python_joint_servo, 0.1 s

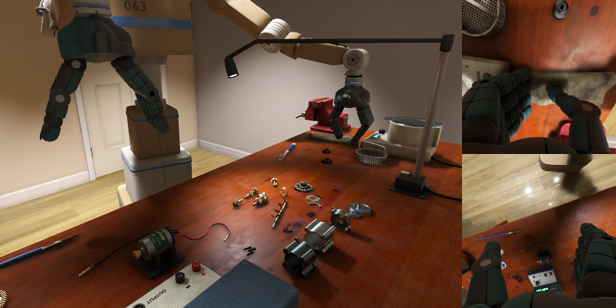R joints 52 14 57 16 -107 -82, 662 -241 968, 0 0 -100, 0 100 0, 156, tips 0 -96 181, 43 93 184, 14 93 184, -14 93 184, -43 93 184. L joints 32 41 39 37 -78 6, 530 601 798, 3 2 -100, -88 -48 -3, 36, tips 0 33 180, 43 -29 183, 14 -29 183, -14 -29 183, -43 -29 183. Torso joints 608. Camera 1247 -300 1094, -83 46 -33, 48 87 0
right.servo_j([0.911, 0.243, 0.996, 0.277, -1.873, -1.438])
right.gripper.move(0.156)
right.move_thumb(0.000, -0.096, 0.181)
right.move_index(0.043, 0.093, 0.184)
right.move_middle(0.014, 0.093, 0.184)
right.move_ring(-0.014, 0.093, 0.184)
right.move_little(-0.043, 0.093, 0.184)
left.servo_j([0.561, 0.716, 0.674, 0.649, -1.361, 0.101])
left.gripper.move(0.036)
left.move_thumb(0.000, 0.033, 0.180)
left.move_index(0.043, -0.029, 0.183)
left.move_middle(0.014, -0.029, 0.183)
left.move_ring(-0.014, -0.029, 0.183)
left.move_little(-0.043, -0.029, 0.183)
torso.move(0.608)

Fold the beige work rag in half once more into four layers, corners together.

left.servo_j([0.563, 0.714, 0.669, 0.648, -1.358, 0.100])
left.move_thumb(0.000, 0.033, 0.181)
